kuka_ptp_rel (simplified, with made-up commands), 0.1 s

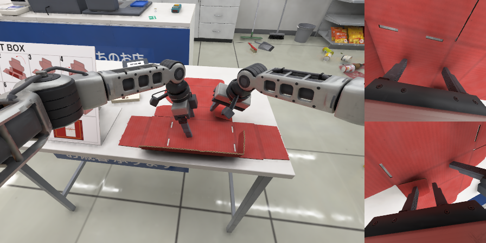R joints 82 17 -101 59 89 -47 46, 625 -53 836, 35 30 -89, -2 95 31, 36. L joints 75 14 -89 55 92 -69 -51, 558 44 817, 1 -28 -96, 100 2 0, 89. Torso joints 391. Base. Head 8 45. Camera 118 12 1267, 70 10 -71, 14 -99 0

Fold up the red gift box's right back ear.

R: PTP_REL {A1 0.43, A2 0.79, A3 0.32, A4 1.73, A5 0.88, A6 -2.04, A7 -5.50}
L: GRIP(90.0)
